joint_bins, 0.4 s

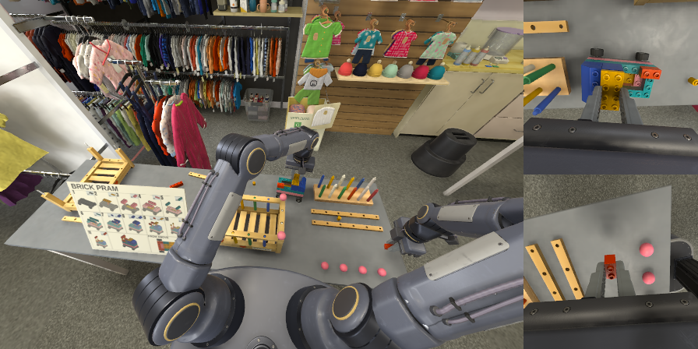R joints 31 20 -13 117 -20 31 -110, 303 -441 98, 0 0 -100, -99 12 0, 15. L joints -32 71 -2 53 -16 68 31, 559 -99 131, -1 0 -100, 13 99 0, 25. Torso joints 541. Base. Camera 48 5 769, 62 6 -78, 10 -100 0

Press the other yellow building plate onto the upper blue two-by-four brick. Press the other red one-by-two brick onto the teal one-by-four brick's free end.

128 128 128 128 128 128 128 16 128 130 128 128 128 126 128 29 128 128 128 128
